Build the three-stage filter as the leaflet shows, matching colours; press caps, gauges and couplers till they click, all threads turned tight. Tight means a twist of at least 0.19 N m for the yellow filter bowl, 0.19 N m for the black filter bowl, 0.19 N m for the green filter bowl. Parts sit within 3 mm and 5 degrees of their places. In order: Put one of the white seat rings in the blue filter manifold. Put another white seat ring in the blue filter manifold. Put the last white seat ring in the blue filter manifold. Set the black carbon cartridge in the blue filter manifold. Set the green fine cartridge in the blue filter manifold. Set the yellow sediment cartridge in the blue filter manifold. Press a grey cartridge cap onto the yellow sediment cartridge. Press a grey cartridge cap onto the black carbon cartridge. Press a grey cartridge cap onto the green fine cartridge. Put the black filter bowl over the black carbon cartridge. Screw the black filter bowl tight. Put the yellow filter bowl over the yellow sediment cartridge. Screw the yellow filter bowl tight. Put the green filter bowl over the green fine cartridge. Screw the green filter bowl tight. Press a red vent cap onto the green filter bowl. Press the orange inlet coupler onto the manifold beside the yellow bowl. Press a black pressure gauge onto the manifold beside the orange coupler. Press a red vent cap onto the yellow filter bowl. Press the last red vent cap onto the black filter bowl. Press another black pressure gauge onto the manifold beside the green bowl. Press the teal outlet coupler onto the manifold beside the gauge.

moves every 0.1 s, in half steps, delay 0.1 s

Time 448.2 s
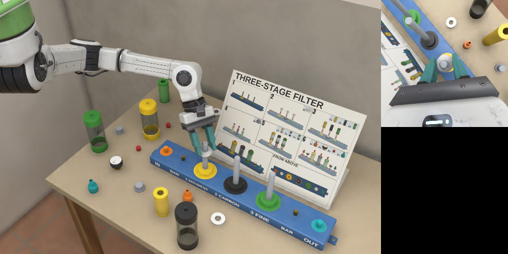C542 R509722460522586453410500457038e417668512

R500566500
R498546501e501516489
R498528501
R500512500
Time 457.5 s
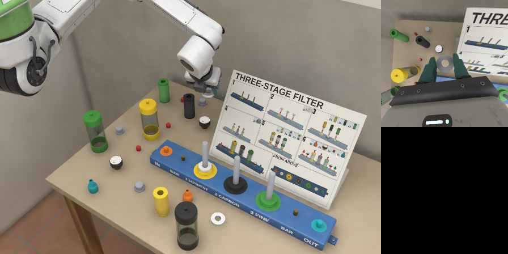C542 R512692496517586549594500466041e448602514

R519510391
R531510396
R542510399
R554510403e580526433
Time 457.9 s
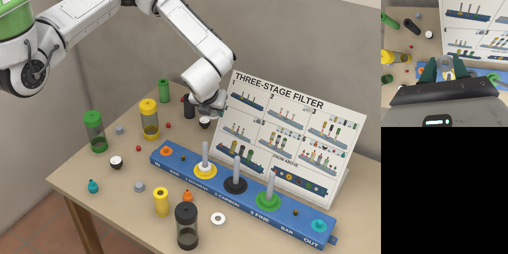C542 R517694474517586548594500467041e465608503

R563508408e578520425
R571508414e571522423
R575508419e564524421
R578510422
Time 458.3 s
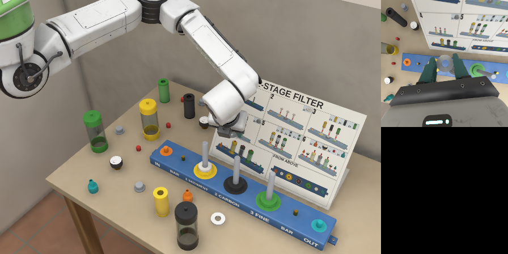C542 R531696454516586549594501467041e481613486

R579512423
R576518426
R572520430
R553524448e527524431
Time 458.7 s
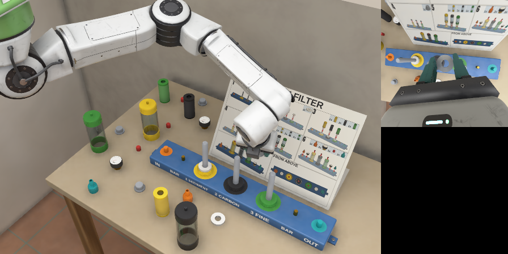C542 R548700438516586549594501467041e491621468

R532526470
R514516488
R505506496
hold
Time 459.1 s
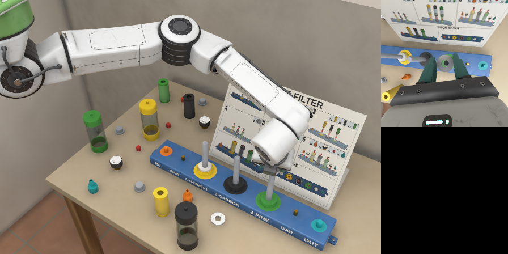C542 R554704432517586548594500467041e493623462

hold
hold
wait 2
R500512500
R502524499
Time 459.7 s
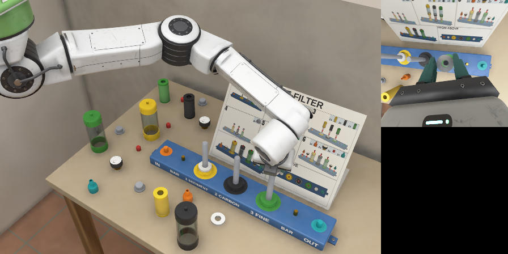C542 R554704432517586548594500467041e493624462

R502528499
R500528500
R498542501
R500560500
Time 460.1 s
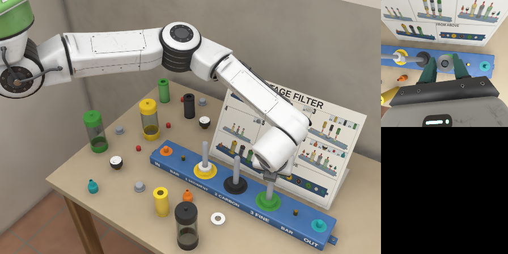C542 R554712432517586548594500467041e493628460

R500574500e500542482
R500580500e500544476
R500574500
R499566498
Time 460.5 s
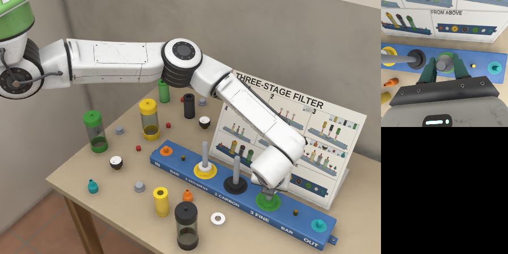C542 R554728432517586549594500467041e493638455

R499546498
R500528500
R500510500
hold
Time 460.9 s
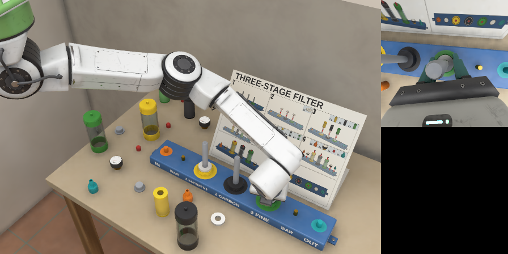C542 R554735432517586548594500467041e492643453

hold
R500500500500500500516
hold
hold
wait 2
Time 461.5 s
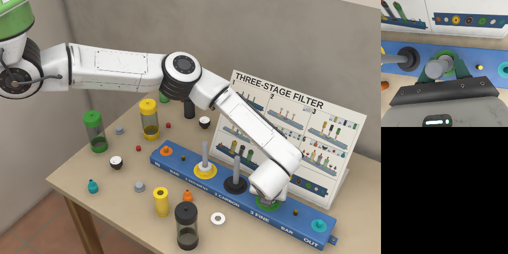C542 R554735432517586548594500467053e492643453

hold
hold
hold
R498482494
R494466484500496500507
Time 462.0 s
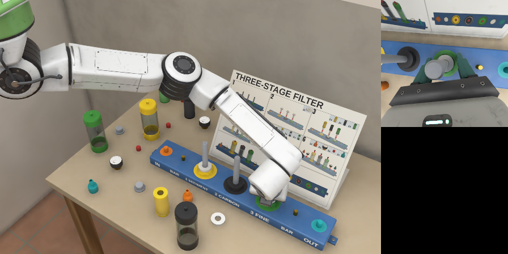C542 R554734432517586548594500466057e492642454

R488460455500490500500
R478470426500484500500e512488453
R468490408500480500500e512502429
R460508408500476500500e507516423
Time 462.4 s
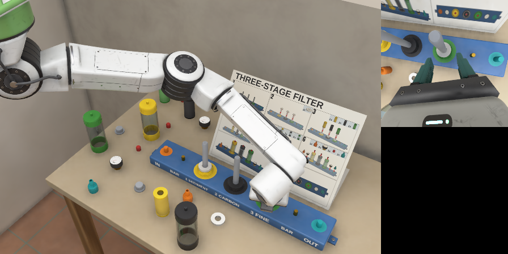C542 R550728418512586550597500476064e494640445

R441522429500472500500
R422526459500468500500
R409528502500466500500
R407526533500470500500
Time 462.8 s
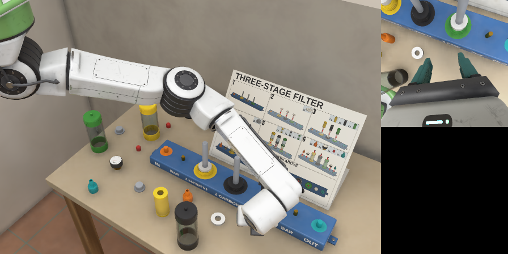C542 R534733409501586551600500499064e493646441

R414524556500474500500e485512577
R422520563501476502500
R440514552500482503500
R461510537498488501500
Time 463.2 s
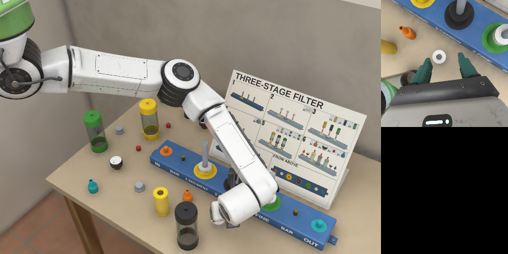C542 R518738420492586551599500516064e490649456

R480504520
hold
R500500500501500502500
hold
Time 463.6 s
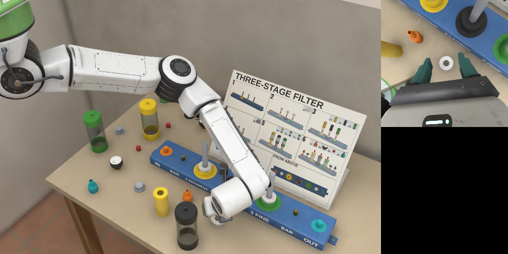C542 R515738423491586550598500518064e489649459

hold
hold
R500498500
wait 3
R500516500
